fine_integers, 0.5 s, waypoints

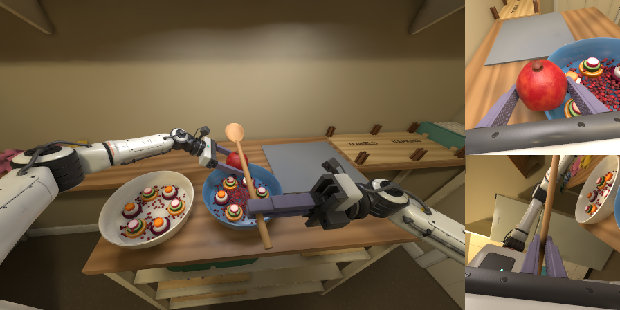R 325 27 1080, -35 94 0, 14 6 -99, 11. L 634 126 907, 31 -78 -54, -93 -37 0, 94. Base. Head 15 38. Camera 154 22 1338, 76 20 -61, 26 -97 0
32542,2715,108004,-15170,-3994,1620,1126,63405,12610,90690,19616,-13323,10684,9384,0,0,0,2589,6599

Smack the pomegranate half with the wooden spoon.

32513,2720,107989,-15162,-4008,1604,6,63406,12600,90706,19630,-13336,10661,8881,2,19,3,2568,6599
